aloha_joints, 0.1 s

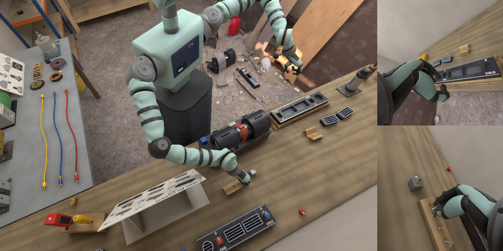R joints 58 45 -79 77 50 -48 75, 571 -200 42, 0 0 -100, 99 10 0, 2, tips 12 33 104, 21 49 105, 6 46 105. L joints 68 93 -79 116 72 -58 82, 468 381 240, 0 0 -100, -99 -17 1, 9, tips 14 -24 91, 15 -55 91, 5 -37 62. Torso joints 335. Base. Camera 611 -530 992, -40 37 -84, 76 65 -8
[1.182, 1.630, -1.377, 2.033, 1.262, -1.004, 1.429, 0.11, 0.014, -0.024, 0.091, 0.015, -0.055, 0.091, 0.005, -0.037, 0.062, 1.009, 0.778, -1.373, 1.338, 0.868, -0.832, 1.314, 0.02, 0.012, 0.033, 0.104, 0.021, 0.049, 0.105, 0.006, 0.046, 0.105, 0.335, 0.000, 0.000, 0.000]

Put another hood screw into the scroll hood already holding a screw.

[1.181, 1.631, -1.377, 2.034, 1.260, -1.003, 1.430, 0.11, 0.014, -0.024, 0.091, 0.014, -0.054, 0.091, 0.005, -0.037, 0.062, 1.016, 0.789, -1.369, 1.356, 0.881, -0.848, 1.317, 0.00, 0.013, 0.036, 0.104, 0.020, 0.046, 0.105, 0.006, 0.046, 0.105, 0.335, 0.000, 0.000, 0.000]
